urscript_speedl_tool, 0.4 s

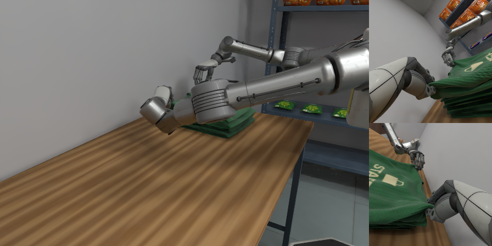R 88 347 1435, -22 97 -14, -83 -26 -48, 0, tips 18 44 133, 25 60 136, 6 60 135, -11 54 132. L -67 361 1182, 11 61 78, -8 79 -61, 0, tips 17 -40 135, 26 -56 136, 6 -55 136, -11 -54 131. Base. Camera 475, 0 36 93, 100 0 0

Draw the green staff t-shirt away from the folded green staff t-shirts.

speedl(in_tool([0.000, 0.000, 0.000, 0.00, 0.00, 0.00]), a=5) # right
rq_move(255) # right
set_thumb([0.000, 0.000, 0.000]) # right
set_index([0.000, 0.000, 0.000]) # right
set_middle([0.000, 0.000, 0.000]) # right
set_ring([0.000, 0.000, 0.000]) # right
speedl(in_tool([-0.001, -0.005, -0.006, 0.00, 0.00, 0.00]), a=5) # left
rq_move(236) # left
set_thumb([-0.002, 0.026, 0.006]) # left
set_index([0.001, -0.027, 0.003]) # left
set_middle([0.001, -0.024, 0.003]) # left
set_ring([0.000, -0.016, 0.000]) # left
set_base([0.000, 0.000, 0.000])
